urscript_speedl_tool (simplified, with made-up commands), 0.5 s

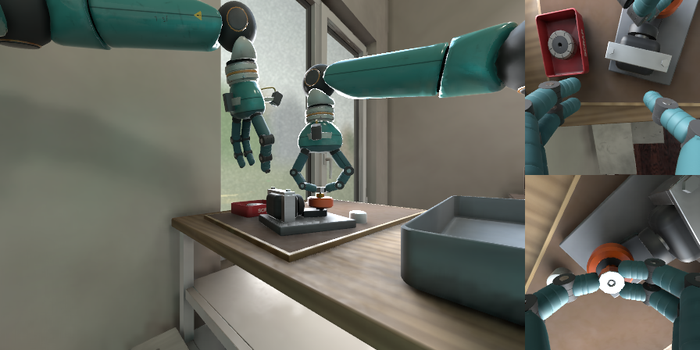R 123 38 430, 0 100 0, -95 0 30, 16, tips 0 -20 130, 12 13 131, -12 13 131. L -15 -26 407, 13 95 27, 50 17 -85, 64, tips 0 41 146, 12 -40 146, -12 -41 147. Base. Head 8 0. Camera 114, 0 0 100, 100 0 0

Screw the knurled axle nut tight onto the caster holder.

right: speedl(in_tool([0.003, 0.003, 0.000, 0.00, 0.00, 2.03]), a=5)
right: rq_move(254)
right: set_thumb([0.000, 0.000, 0.000])
right: set_index([0.000, 0.000, 0.000])
right: set_middle([0.000, 0.000, 0.000])
left: speedl(in_tool([0.000, 0.000, 0.000, 0.00, 0.00, 0.00]), a=5)
left: rq_move(125)
left: set_thumb([0.000, 0.000, 0.000])
left: set_index([0.000, 0.000, 0.000])
left: set_middle([0.000, 0.000, 0.000])
set_base([0.000, 0.000, 0.000])
set_head([0.00, 0.00])
